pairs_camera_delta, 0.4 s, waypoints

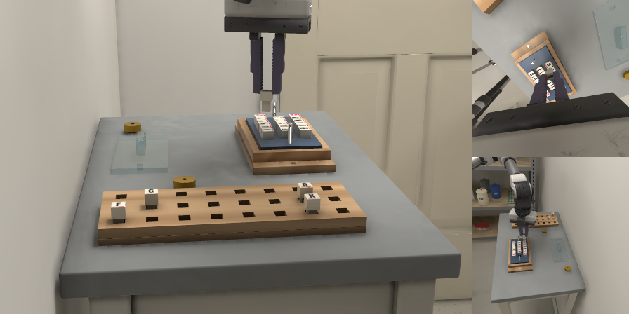R 43 -100 997, 0 95 30, -98 -6 18, 15. Base. Camera 1168, 0 -95 -30

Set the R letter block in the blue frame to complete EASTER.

position x=+18 y=-9 z=+78 rotation rx=+0.1 ry=-16.2 rz=-5.1 grip=-15 | base forward=+0 left=+0 turn_left=+0.0
